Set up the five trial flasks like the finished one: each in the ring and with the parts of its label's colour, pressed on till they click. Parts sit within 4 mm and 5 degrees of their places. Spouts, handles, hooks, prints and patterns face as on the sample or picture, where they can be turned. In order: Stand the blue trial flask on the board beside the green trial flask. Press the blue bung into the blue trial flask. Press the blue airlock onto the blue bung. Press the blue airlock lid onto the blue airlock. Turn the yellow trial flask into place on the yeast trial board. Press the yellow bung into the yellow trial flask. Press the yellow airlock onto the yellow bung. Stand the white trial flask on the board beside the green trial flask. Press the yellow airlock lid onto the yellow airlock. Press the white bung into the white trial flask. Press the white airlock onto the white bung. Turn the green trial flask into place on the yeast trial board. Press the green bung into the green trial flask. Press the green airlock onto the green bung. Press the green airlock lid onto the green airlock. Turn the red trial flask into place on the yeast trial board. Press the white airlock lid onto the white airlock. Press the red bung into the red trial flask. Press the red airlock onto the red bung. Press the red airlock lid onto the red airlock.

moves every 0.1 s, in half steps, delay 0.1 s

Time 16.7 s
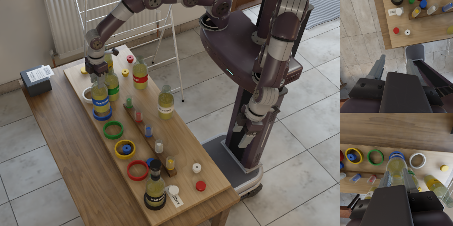C550 R432809550494600492428501570037e488714581 L572784467480598498482499598060e596670506

hold
R502492501
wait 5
R504492500
hold
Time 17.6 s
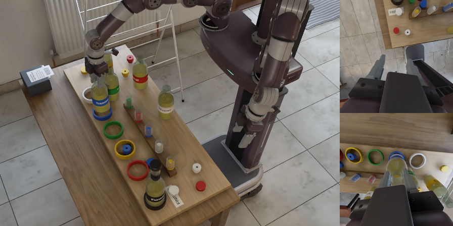C550 R432809550494600492428501569037e488715581 L572784467480598498482499598060e596670506

hold
hold
R504504500499502502500
R504516498501502503500
R504524500
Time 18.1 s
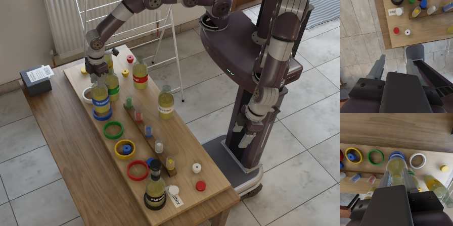C550 R432810550493599492428501570037e488715581 L572784467480598498482499598060e596670506

R502526501
R503522502
R503514502
R503506502
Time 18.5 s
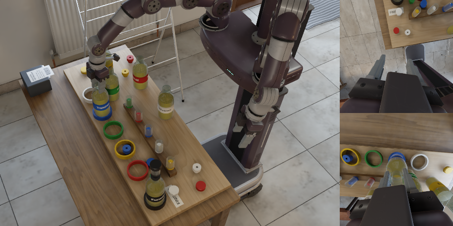C550 R432817550493599493429500570037e487719580 L572784467480598498482499598060e596670506

hold
R502494501
hold
hold
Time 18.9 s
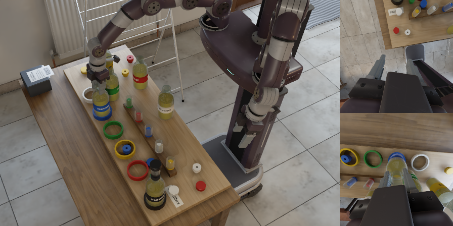C550 R432818550493600493429500570037e487720580 L572784467480598498482499598060e596670506

R502498501499500502523
hold
hold
hold
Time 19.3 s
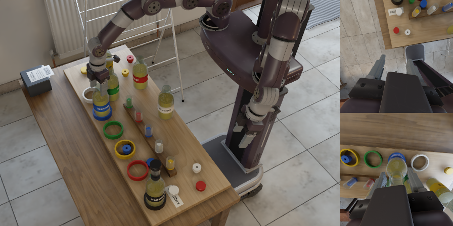C550 R432818549492599493429500570060e487720580 L572784467480598498482499598060e596670506

hold
hold
hold
hold
R503486502
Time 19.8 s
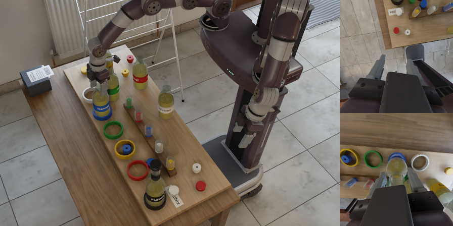C550 R432818549493599493429500570060e487720580 L572784467480598498482499598060e596670506

R503468502
R508444498500502500500
R520428494497504501500
R544444482
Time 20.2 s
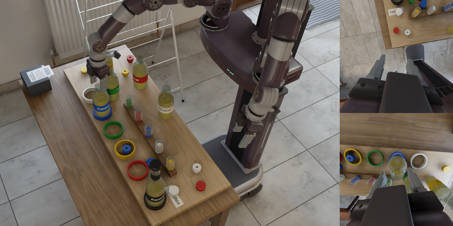C550 R433810549492599492429500571060e489715580 L572784467480598498482499598060e596670506

R563476473499498502500
R574514463499494502500
R577542458497492501500
R574556451497492501500
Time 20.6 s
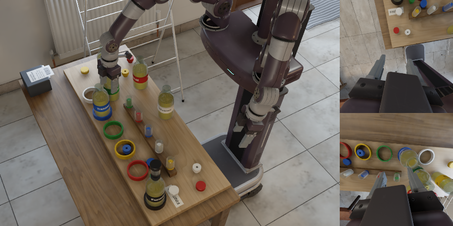C550 R447808542491599491428500569060e496705577 L572784467480598498482499598060e596670506

R566560444497492501500
R557562436497490501500
R549562431497490501500
R538562425497492501500
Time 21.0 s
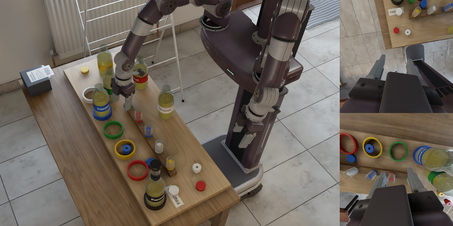C550 R461821529491599489423500564060e500711568 L572784467480598498482499598060e596670506

R526560418496492502500
R515560413496494502500
R506556413496496502500
R501554417496498502500
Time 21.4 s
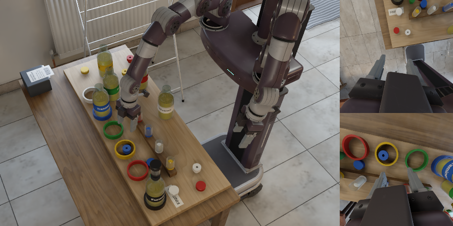C550 R466835511490599487420500560060e503726557 L572784467480598498482499598060e596670506

R500550427
R499536451496500502500
R499522474
R499512490
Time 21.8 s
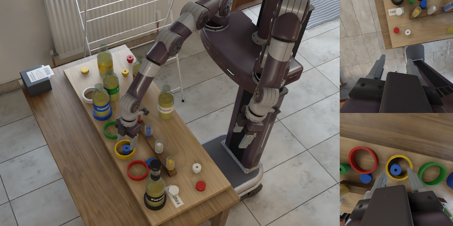C550 R466844497490598486420500560060e506746551 L572784467480598498482499598060e596670506

R498504499
R499500502
hold
hold
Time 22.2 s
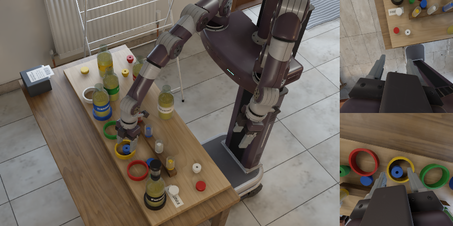C550 R466846496489598485420500560060e507750551 L572784467480598498482499598060e596670506

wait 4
R498498503
hold
hold
hold
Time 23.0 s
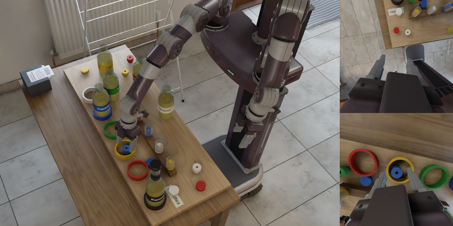C550 R466846496489598485420500560060e507750551 L572784467480598498482499598060e596670506

R501510505498498499500
R501522505
R500526504
R499522502e501526503
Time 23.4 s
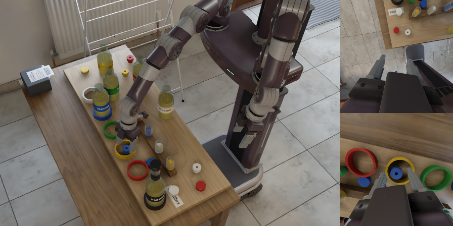C550 R466849497490598485419501559060e507753551 L572784467480598498482499598060e596670506

R501514503
hold
R502500501500500500460
R502502504500500500460
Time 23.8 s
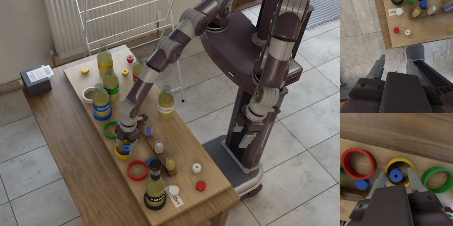C550 R465852497490598485419501559060e506756551 L572784467480598498482499598060e597671507

R501498503500500500460
R500498504500500500467
hold
R501498503
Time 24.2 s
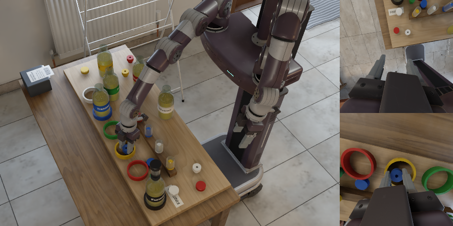C550 R466852497490598485419501559033e507757551 L572784467480598498482499598060e597671507

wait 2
R501486503
R501472503
R500456504
R499446509498502499500
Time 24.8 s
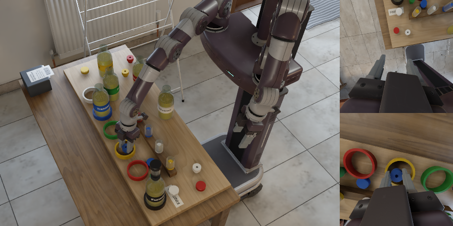C550 R465849497490598485419501559032e506753551 L572784467480598498482499598060e597671507

R489430522500504500500
R480422537500506500500
R471422552501508498500
R462424566501512498500
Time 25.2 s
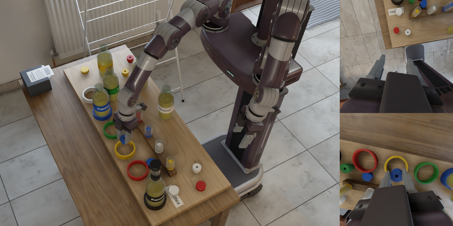C550 R463836500489598484421501561032e504737553 L572784467480598498482499598060e597671507

R458430573501514498500
R457436575501514498500
R453438577502516501500
R452440579502516501500
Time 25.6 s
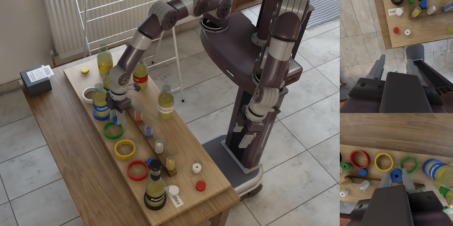C550 R454821515489598485427502568032e500721561 L572784467480598498482499598060e597671507

R454444580501516498500
R453446581501518498500
R450448582502518501500
R451452580502518501500
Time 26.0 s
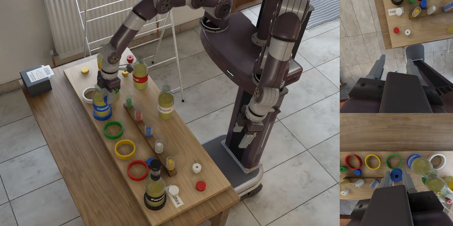C550 R444809531487598487436502577032e497710572 L572784467480598498482499598060e597671507

R453460577500518500500
R461474568500516500500
R473492545502510501500
R487506522
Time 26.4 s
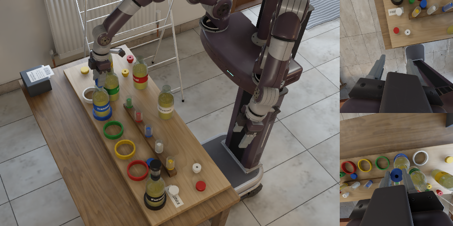C550 R434801547485598488446502584032e494706581 L572784467480598498482499598060e597671507

R497508510500502500500
R500502504
hold
hold
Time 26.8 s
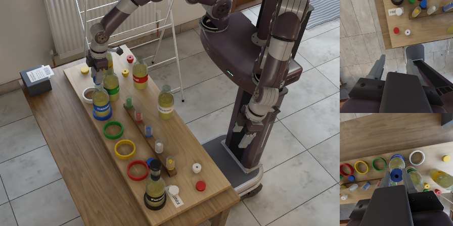C550 R432802550485598489448502585032e492707583 L572784467480598498482499598060e597671507

hold
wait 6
R503500499
hold
hold
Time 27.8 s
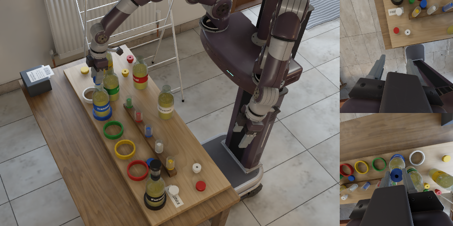C550 R432802550485598489448502585032e492707582 L572784467480598498482499598060e597671507

hold
R503504502
R506512501499500502500
R504518500
R503518499499502502500
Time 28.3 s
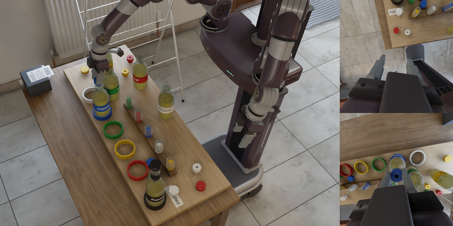C550 R432804550484598489448502585032e492707582 L572784467480598498482499598060e597671507

R502516501
R502512501
hold
R502500501
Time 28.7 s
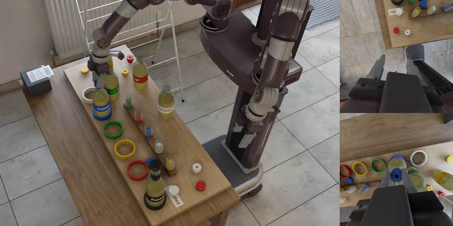C550 R432808550484598489449502586032e491710582 L572784467480598498482499598060e597671507

hold
hold
R502506501
R501514503
R501520503
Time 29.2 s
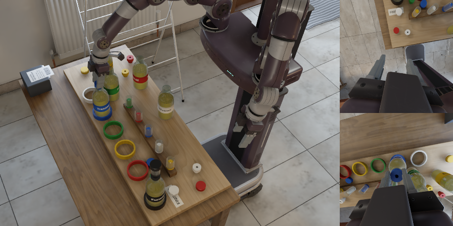C550 R432809550484598489449501586032e491710582 L572784467480598498482499598060e597671507

R502522501
R502532501
R502538501
R502540501
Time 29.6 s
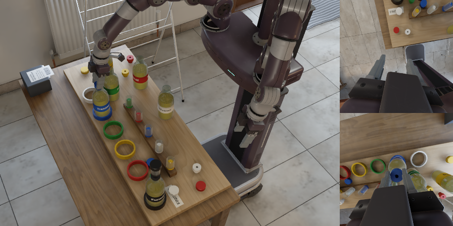C550 R432810550482598488449501586033e490712581 L573784468480598498482499598060e597671507

hold
hold
R502522501
R503508502
R503502502
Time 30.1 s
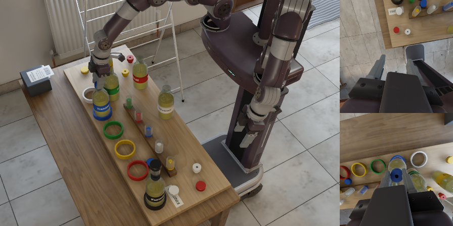C550 R432810550482598488449501586032e491712581 L573784468480598498482499598060e597671507

R503498502501500498528
hold
hold
hold
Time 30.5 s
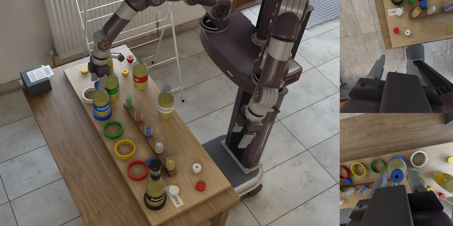C550 R432810550483598489448501586060e491711581 L572784467480598498482499598060e597671507

hold
hold
R502484501
R509470496500498500500
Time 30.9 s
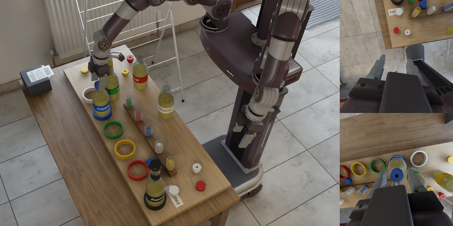C550 R432810550483598489448501586060e491711581 L572784467480598498482499598060e597671507

R535466481500494500500
R563474466501490498500e529458480
R580496453501486498500
R589520446500484500500
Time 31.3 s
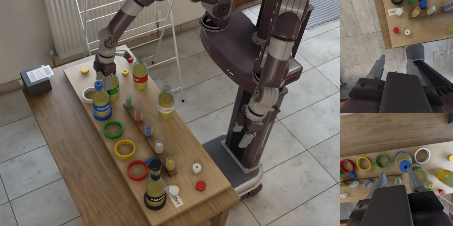C550 R441803544484598488444501583060e496704579 L572784468480598498482499598060e597670507

R594536445500484500500
R591538445501482498500
R589544449501482498500
R587548450499482497500
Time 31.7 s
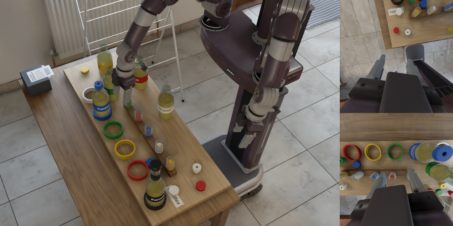C550 R461812532486598488434500575060e503702571 L572784467480598498482499598060e596670506

R587550450499480497500
R586552451500480500500
R576554455500482500500
R568554461498486499500
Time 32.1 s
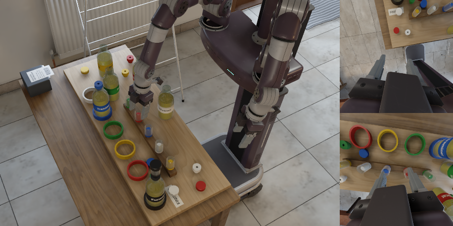C550 R480823521488598486424500565060e510707561 L572784467480598498482499598060e596670506

R545544476498490499500
R522530490
R508516498498498499500
R503506499
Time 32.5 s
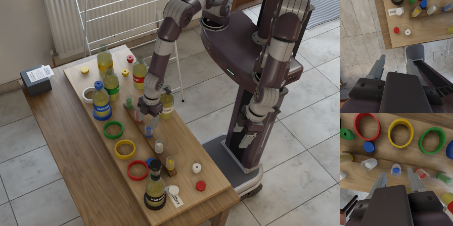C550 R488832516489598486420500560060e514715554 L572784467480598498482499598060e596670506

hold
hold
hold
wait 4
R500498504
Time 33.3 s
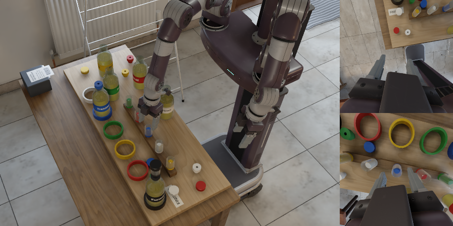C550 R488832516490598485420501560060e514715554 L572784467480598498482499598060e596670506

hold
hold
hold
R500510500
R500522500
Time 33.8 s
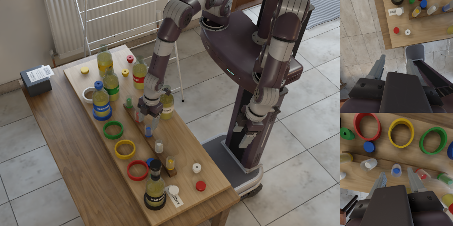C550 R488832516490598485420501560060e514715554 L572784467480598498482499598060e596670506

R501540503
R501550503500498500500
R501542503
R501524503
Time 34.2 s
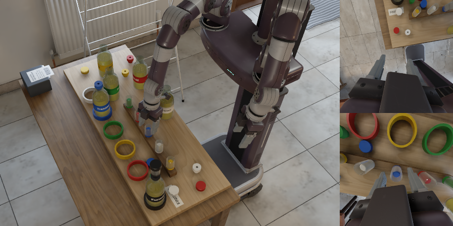C550 R488841516490598485419501559060e512723552 L572784467480598498482499598060e596670506

R502510501
R501504503
hold
hold
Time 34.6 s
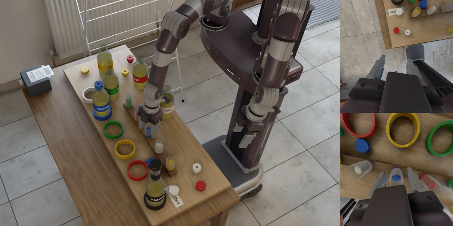C550 R488844516490598485419500559060e512726552 L572784467480598498482499598060e596670506

hold
R502500501500500500460
R502500501500500500460
R501498503500500500460
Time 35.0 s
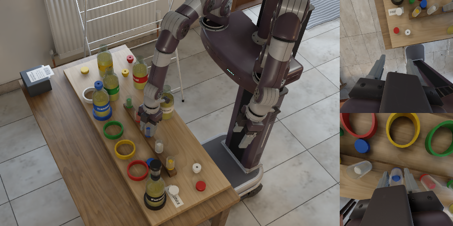C550 R488845516490598485419500559033e512726552 L572784467480598498482499598060e596670506

R501498503500500500490
R501498503500500500490
R501498503500500500490
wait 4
R501486503
R501470503
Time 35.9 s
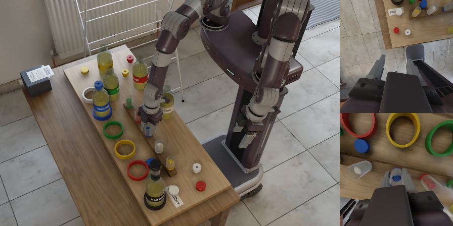C550 R488845516490598486419500559033e512726551 L572784467480598498482499598060e596670506

R497456505500502500500
R490446508500504500500
R471436520500506500500
R452428534500510500500
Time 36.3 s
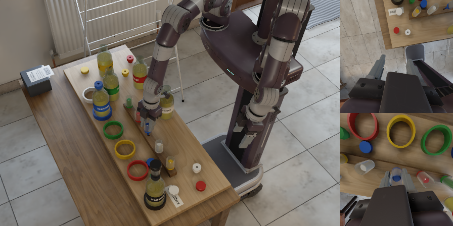C550 R487836516489598485420500560033e513719553 L572784467480598498482499598060e596670506

R437428542500514500500
R433430546500516500500
R430430546500516500500
R430432546500516500500
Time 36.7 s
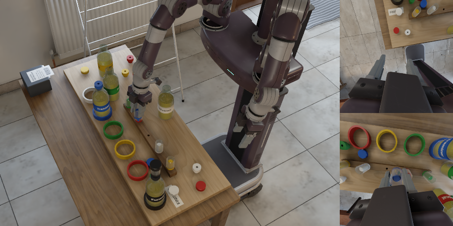C550 R474821524488598486426501567033e508707562 L572784467480598498482499598060e596670506

R427434547502516501500
R425436546502516501500
R424436548503516499500
R424436548500516500500
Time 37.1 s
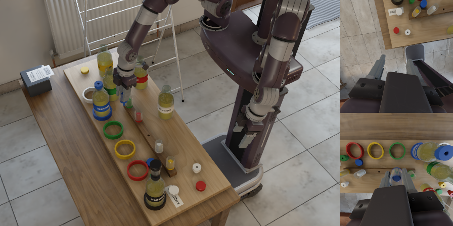C550 R459807533487598487434501575033e504700572 L572784467480598498482499598060e596670506

R423440549500514500500
R426442549502514501500
R430450546502512501500
R438464540500510500500
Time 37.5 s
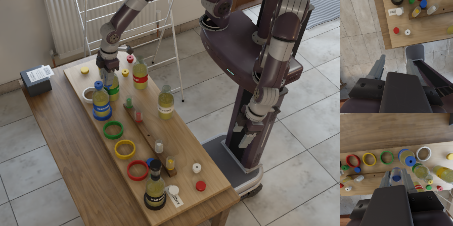C550 R442793543486598489443501582033e499698580 L572784467480598498482499598060e596670506

R458486526499508502500
R480504514
R494506506
R501504503
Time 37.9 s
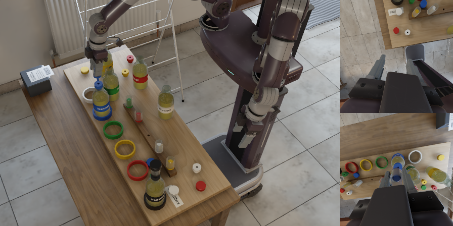C550 R432790549485598490448501585033e495700583 L572784467480598498482499598060e596670506

hold
hold
hold
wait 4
R503508502501502498500
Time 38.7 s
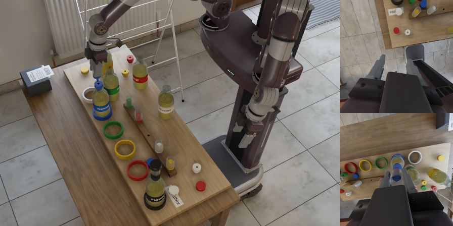C550 R432791549485598490448501585033e495700583 L572784467480598498482499598060e596670506

R503518502
R502522504
R502522504
R502518501
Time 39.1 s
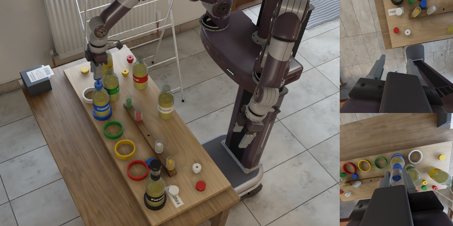C550 R432794549486599491448501586033e494702582 L572784467480598498482499598060e596670506

R502514501
R502508501
hold
hold
